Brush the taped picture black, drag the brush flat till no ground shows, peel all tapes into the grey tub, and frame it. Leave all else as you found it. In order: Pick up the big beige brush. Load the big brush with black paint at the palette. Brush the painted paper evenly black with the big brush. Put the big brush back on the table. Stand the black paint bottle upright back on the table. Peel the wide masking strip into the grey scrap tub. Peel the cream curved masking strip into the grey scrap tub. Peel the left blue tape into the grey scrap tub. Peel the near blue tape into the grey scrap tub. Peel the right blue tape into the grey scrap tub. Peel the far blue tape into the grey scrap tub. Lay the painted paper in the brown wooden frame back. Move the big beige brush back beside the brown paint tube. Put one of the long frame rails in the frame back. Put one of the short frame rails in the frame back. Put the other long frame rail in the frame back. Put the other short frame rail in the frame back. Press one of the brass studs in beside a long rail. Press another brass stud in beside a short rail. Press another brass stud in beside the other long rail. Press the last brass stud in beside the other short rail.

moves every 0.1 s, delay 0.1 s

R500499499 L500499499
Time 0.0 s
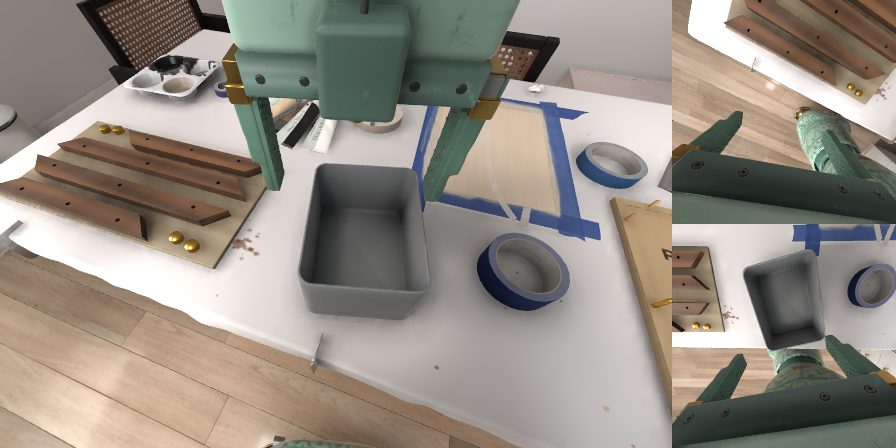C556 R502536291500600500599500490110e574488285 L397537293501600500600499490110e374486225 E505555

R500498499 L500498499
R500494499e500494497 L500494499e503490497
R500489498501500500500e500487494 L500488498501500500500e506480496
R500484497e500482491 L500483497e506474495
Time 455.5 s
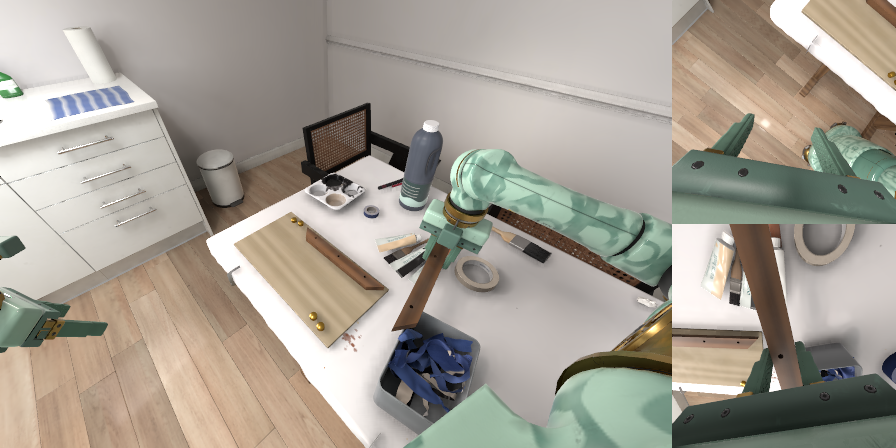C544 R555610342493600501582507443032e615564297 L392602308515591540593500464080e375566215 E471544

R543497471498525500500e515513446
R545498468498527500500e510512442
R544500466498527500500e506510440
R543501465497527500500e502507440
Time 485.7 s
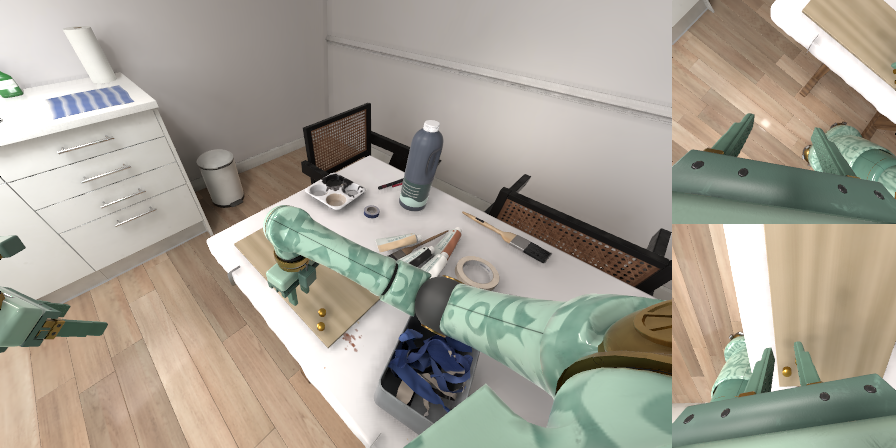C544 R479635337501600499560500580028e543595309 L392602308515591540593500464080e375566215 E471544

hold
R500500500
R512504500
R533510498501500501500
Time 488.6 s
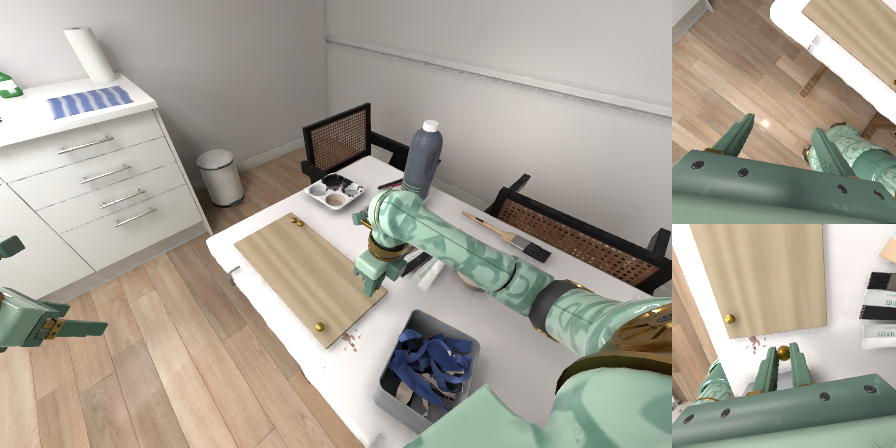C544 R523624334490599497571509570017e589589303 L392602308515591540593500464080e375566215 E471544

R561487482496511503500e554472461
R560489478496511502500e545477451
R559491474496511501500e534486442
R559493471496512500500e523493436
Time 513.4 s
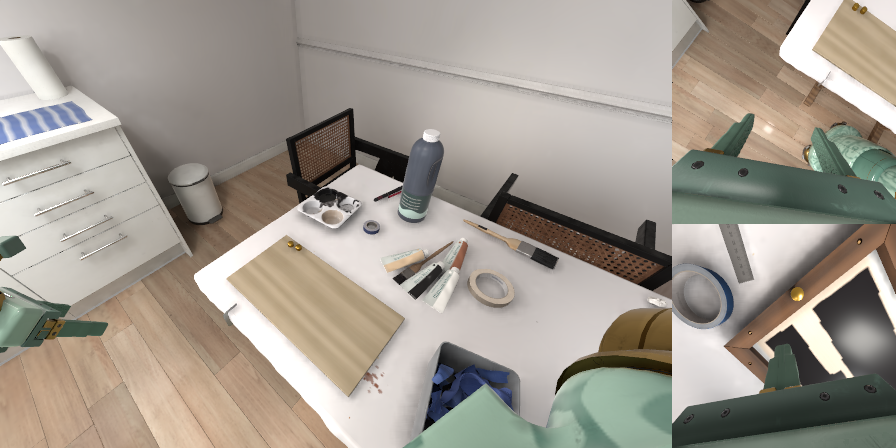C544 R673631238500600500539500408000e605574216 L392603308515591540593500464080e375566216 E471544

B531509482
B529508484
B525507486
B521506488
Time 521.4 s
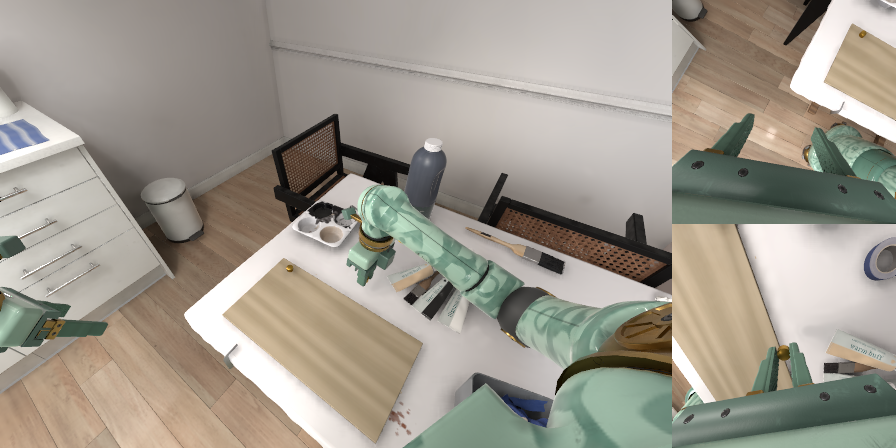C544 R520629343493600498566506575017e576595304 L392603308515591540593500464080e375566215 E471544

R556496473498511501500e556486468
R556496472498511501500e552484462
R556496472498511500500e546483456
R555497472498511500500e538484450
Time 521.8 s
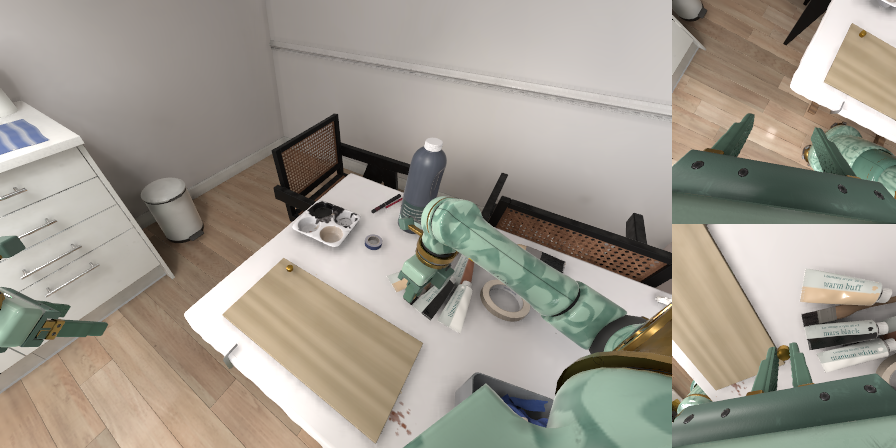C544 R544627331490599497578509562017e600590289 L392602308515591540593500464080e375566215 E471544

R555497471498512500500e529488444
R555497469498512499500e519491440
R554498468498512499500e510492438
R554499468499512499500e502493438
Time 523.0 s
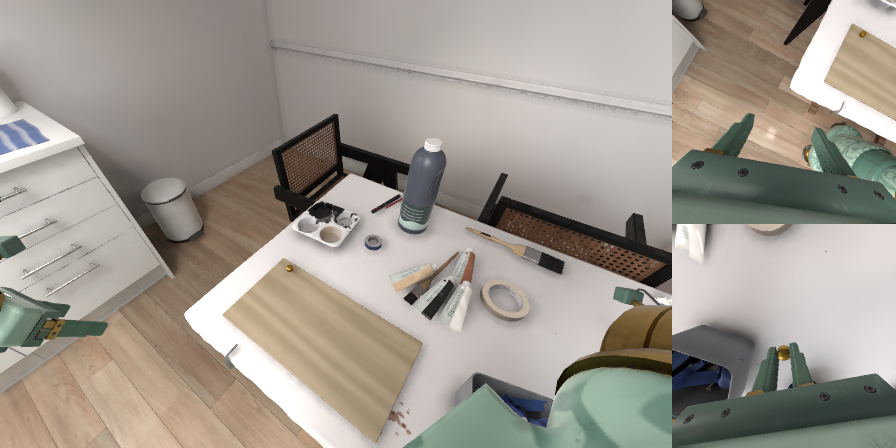C544 R612625286490600499598510514017e602580219 L392603308515591540593500464080e375566216 E471544

R544505454499511497500e478500479
R542506453499511497500e480502485
R541508452500511497500
R540510450500510497500
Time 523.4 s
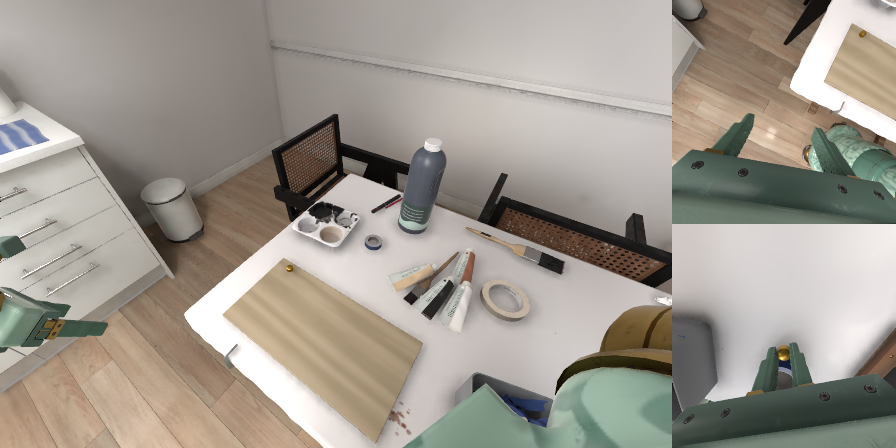C544 R631628266493600499600507497017e592580210 L392603308515591540593500464080e375566216 E471544

R537510449500510497500e488504495
R535511448500510497500e490506498
R534512447500509497500e493505500
R532513446499509497500e497503501
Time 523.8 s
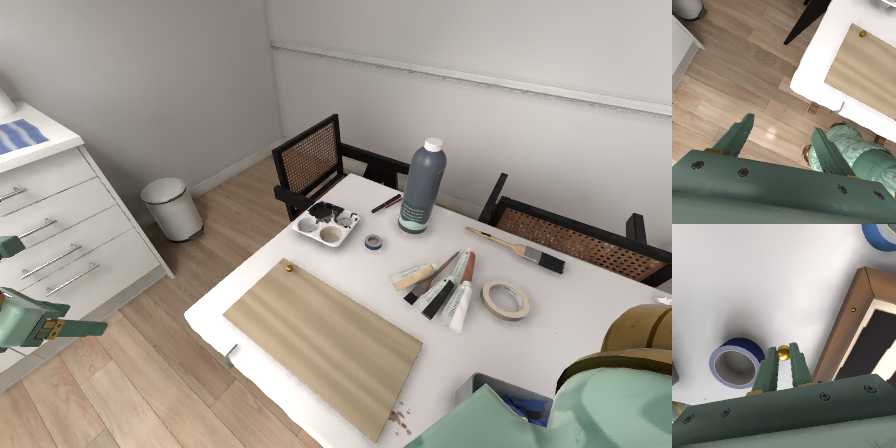C544 R647632244496600501599504483017e587582207 L392602308515591540593500464080e375566216 E471544

R528513449499508497500e500502502
R517508468500505498500
hold
hold
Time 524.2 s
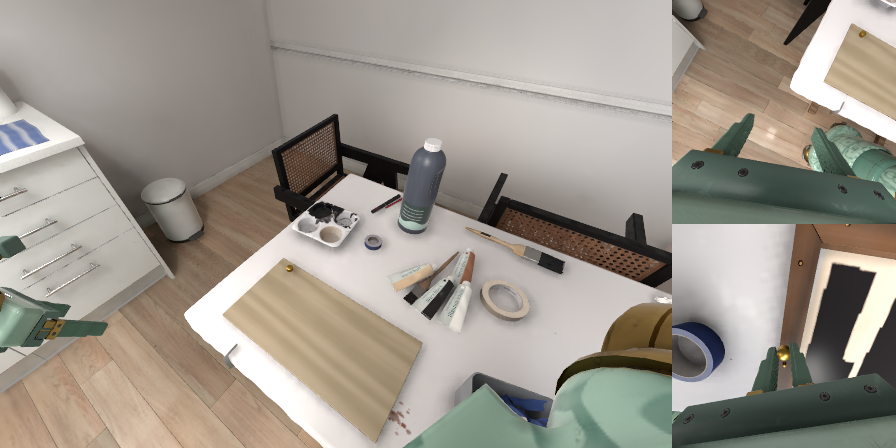C544 R656636228499600501597501474017e587582207 L392603308515591540593500464080e375566216 E471544

hold
R492501485
R486502473
R489503481
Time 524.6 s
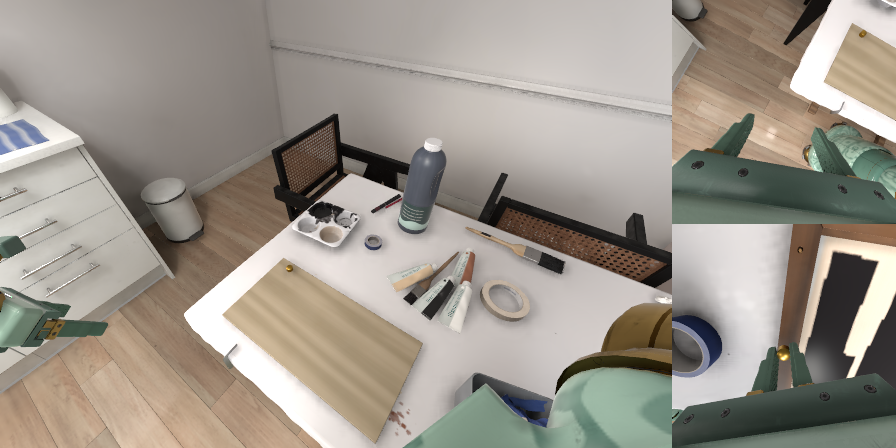C544 R654636223499600501597501474017e585582206 L392603308515591540593500464080e375566215 E471544

R496506494
R500510499499500500500
R501510500
R500506500
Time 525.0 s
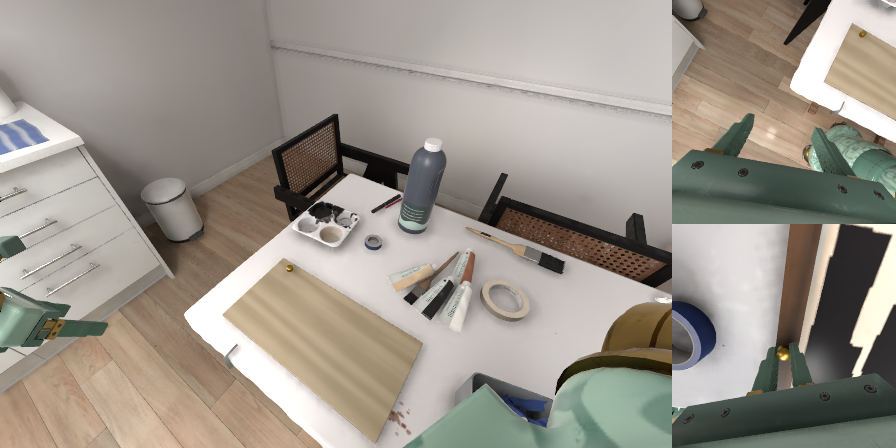C544 R652640220499600501597501474017e581583205 L392603308515591540593500464080e375566216 E471544

hold
hold
R500500499500500500510
R500500499500500500509
hold
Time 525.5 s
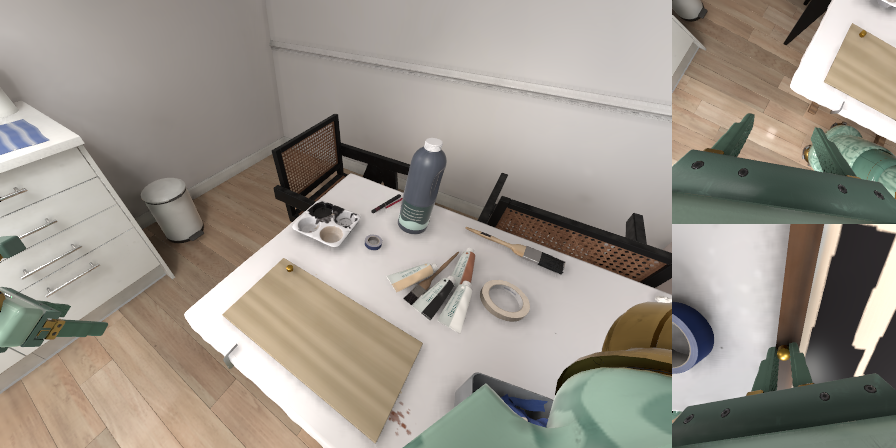C544 R652641220500600501597501474022e581584205 L392603308515591540593500464080e375566216 E471544

hold
R500498500
R500491500
R500485500e501496497
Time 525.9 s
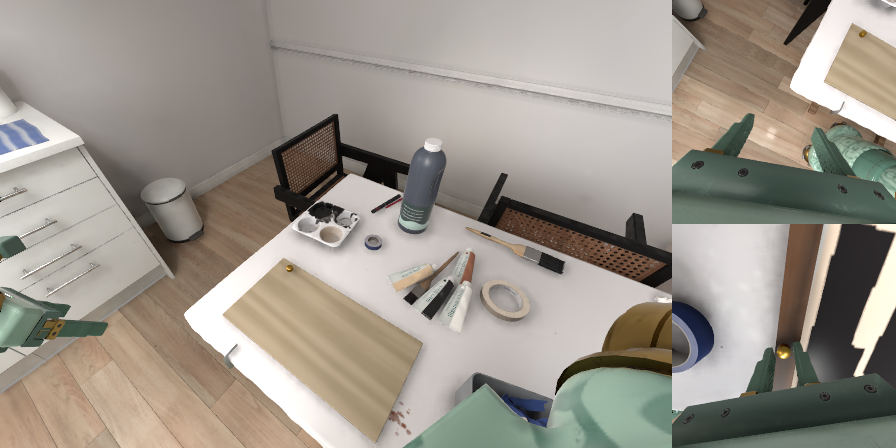C544 R652639220500600500597501474026e581583204 L392603308515591540593500464080e375566216 E471544

R500489500
R500496500
hold
hold
R500500500500500500474
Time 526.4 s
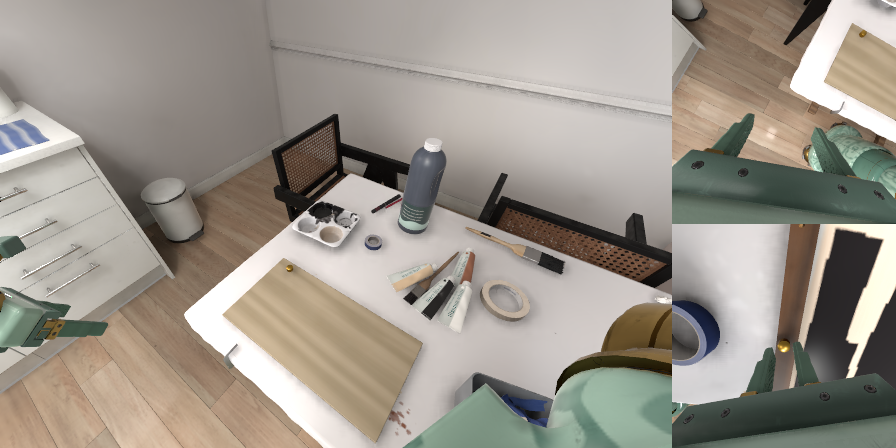C544 R652636220500600500597501474026e581582204 L392603308515591540593500464080e375566216 E471544

hold
hold
hold
R500501500
R500505500
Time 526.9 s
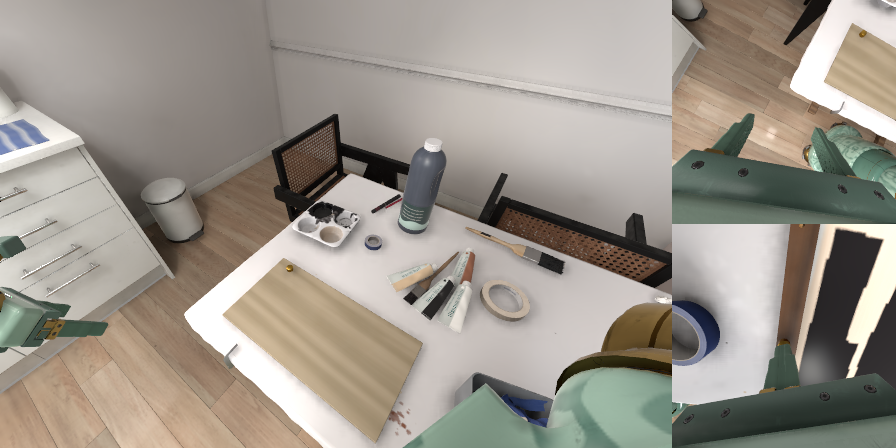C544 R652636220500600500597501474000e581582204 L392603308515591540593500464080e375566216 E471544

R500510500
R500513500
R500515500
hold
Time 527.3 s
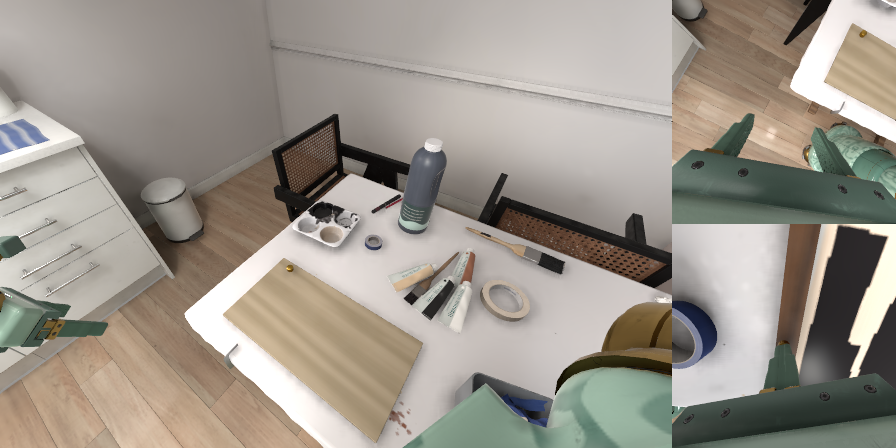C544 R652638220500600500597500474000e582583205 L393603308515591540593500464080e376566216 E471544

R501514500
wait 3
R501515500
hold
hold
R501505500
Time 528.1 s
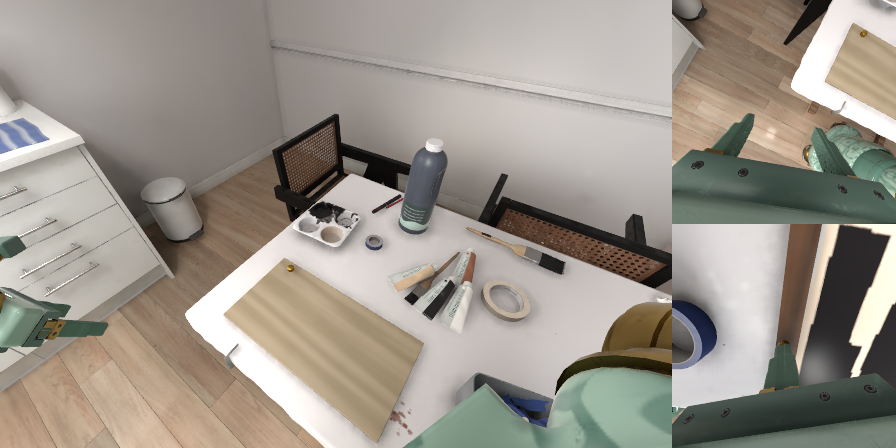C544 R653638220500600500597500474000e582583205 L393603308515591540593500464080e377566216 E471544

R501495500
R500485500
R498478504500499500510e501492494
R490483524500493499509e498499498
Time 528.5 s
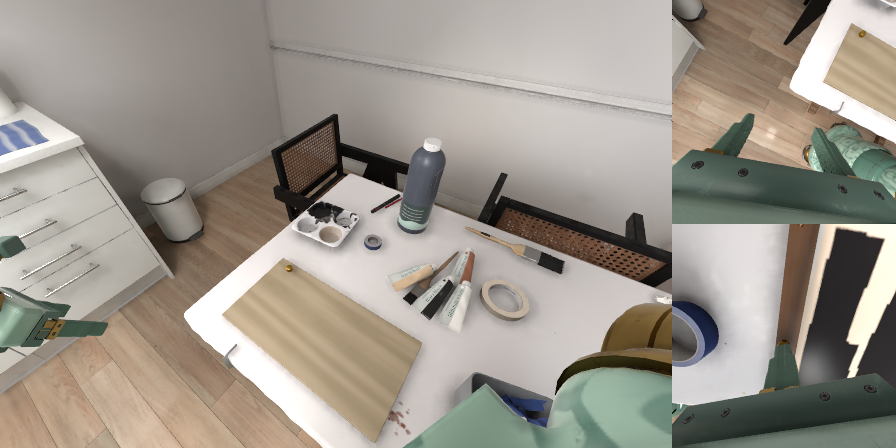C544 R652635220499600500597501474000e581581203 L392602308515591540593500464080e375566216 E471544

R482492546500486499505e496505502
R477496556500483499500e497507505
R474496557500483499507e500507506
R472496555500482499500e504506507
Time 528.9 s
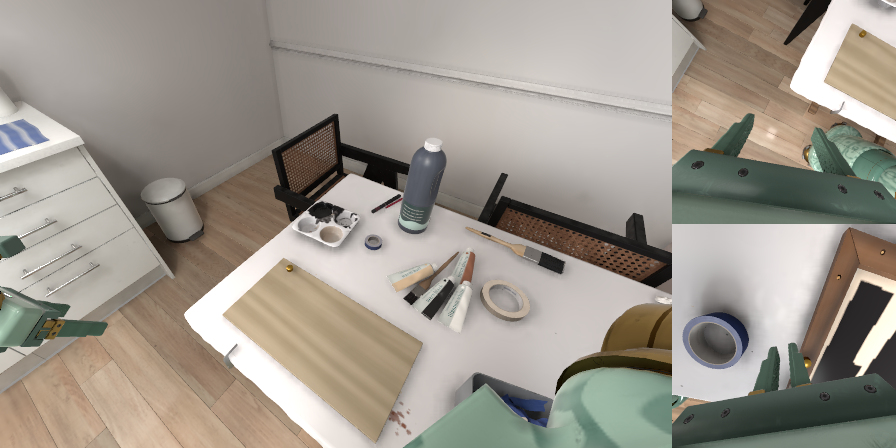C544 R645631237501600500600499491014e580582204 L392603308515591540593500464080e375566216 E471544

R470497554500482500507e508506510
R469497554499481500500e512505512
R467497553499481500500e515505514
R465497552500481500500e517505516
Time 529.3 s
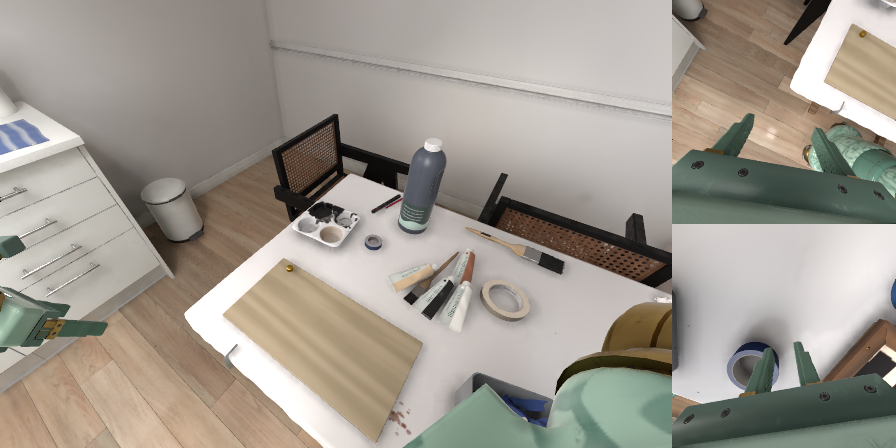C544 R632629261503600499598497519028e583585208 L392603308515591540593500464080e375566216 E471544

R463497551500480500500e520505519
R461497548500480500500e522504523
R459498547500479501500e524504528
R458498545500479501500e525504533
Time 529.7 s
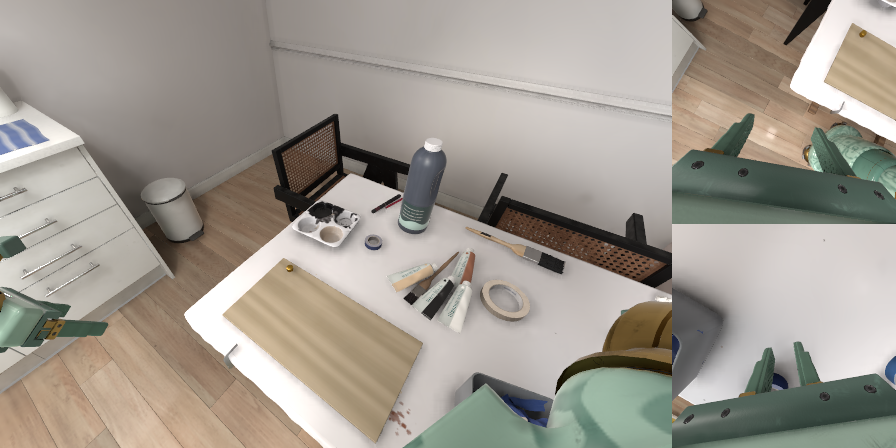C544 R614628286504600500586497551028e595587219 L392603308515591540593500464080e375566216 E471544

R456498544500479501500e526504539
R454498542499479501500e525503545
R453498540499479501500e522503550
R452499538500479501500e516503554
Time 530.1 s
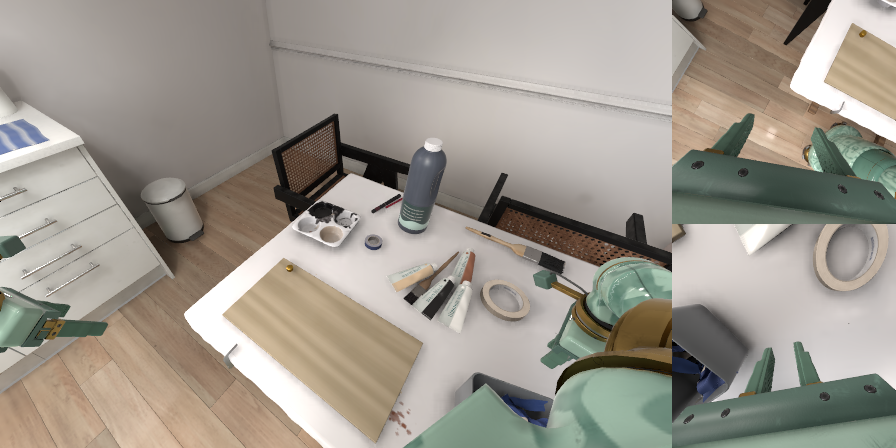C544 R597627303503600499569498573028e604588233 L392603308515591540593500464080e375566216 E471544

R449500536500478501500e511503557
R447499534500478501500e504503560
R446499533500479502500e497504562
R446500531500479502500e488505560
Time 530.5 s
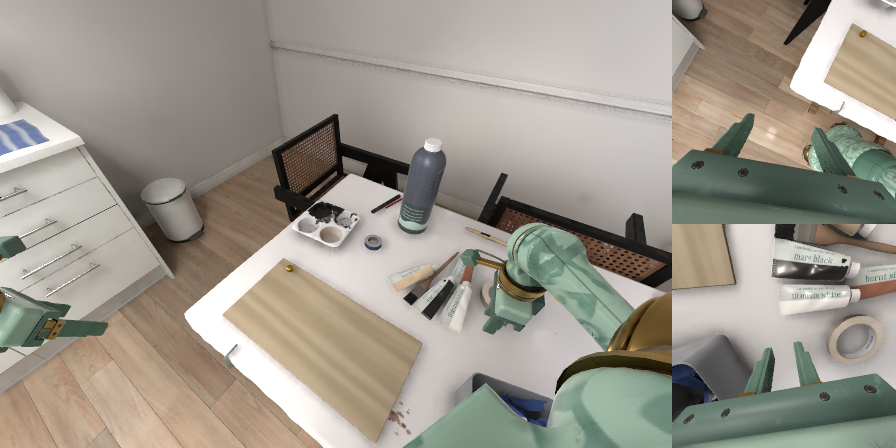C544 R574628319503600500541499591028e609589259 L392603308515591540593500464080e375566216 E471544

R444501529500478501500e483501560
R444501527501478501500e477500556
R443501525501479502500e466507548
R442502523500479502500e460507543
